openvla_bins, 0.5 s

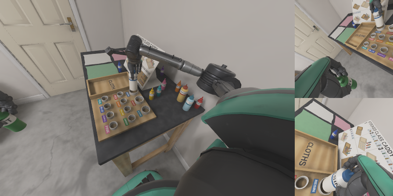R -87 -137 590, -6 69 72, -7 -72 69, 45, tips 15 19 124, 21 78 125, 4 79 125, -12 73 122, -27 75 110. L -377 48 256, -7 69 72, 16 72 -68, 24, tips 15 -26 125, 21 -64 126, 4 -65 125, -12 -59 122, -28 -61 109. Base. Head -35 40. Camera 487, 7 -70 -71

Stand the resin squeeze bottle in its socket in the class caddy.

127 140 139 129 129 127 80 128 128 128 128 128 128 128 128 128 128 128 128 128 128 128 128 128 128 128 128 128 24 128 128 128 128 128 128 128 128 128 128 128 128 128 128 128 128 128 128 128 128
